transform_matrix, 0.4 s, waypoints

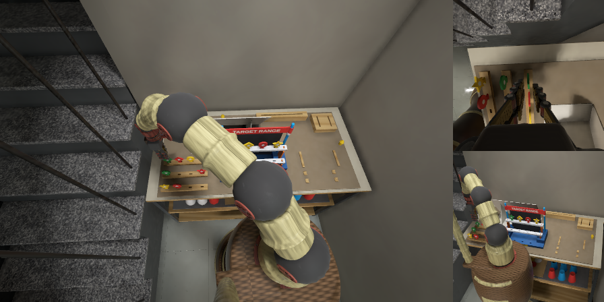R 563 435 121, 0 0 -100, 100 -9 0, 20. Base. Camera 44 189 1035, 48 -7 -88, -14 -99 1
matrix: 0.093 0.996 0.003 0.563 0.996 -0.093 -0.001 0.435 -0.001 0.003 -1.000 0.121; gripper: 0.020
base: 0.000 0.000 0.000

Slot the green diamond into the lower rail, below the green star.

matrix: 0.093 0.996 0.003 0.563 0.996 -0.093 -0.001 0.436 0.000 0.003 -1.000 0.082
